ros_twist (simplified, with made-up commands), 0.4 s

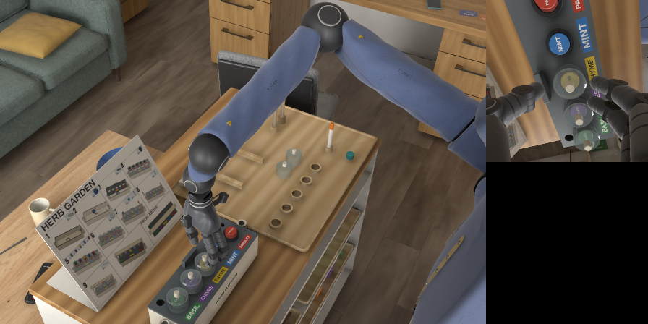R 718 134 175, 0 0 -100, -95 32 0, 60, tips 0 -42 177, 15 41 179, -15 41 178. Base. Camera 131 930 1407, 37 -63 -68, -86 -51 0

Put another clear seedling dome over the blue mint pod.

twist: {linear: {x: 0.011, y: -0.246, z: -0.026}, angular: {x: 0.00, y: 0.00, z: 0.00}}
gripper: {position: 0.061}
thumb: {thumb_x: 0.000, thumb_y: 0.000, thumb_z: 0.000}
index: {index_x: 0.000, index_y: 0.000, index_z: 0.000}
middle: {middle_x: 0.000, middle_y: 0.000, middle_z: 0.000}
cmd_vel: {linear: {x: 0.000, y: 0.000}, angular: {z: 0.000}}
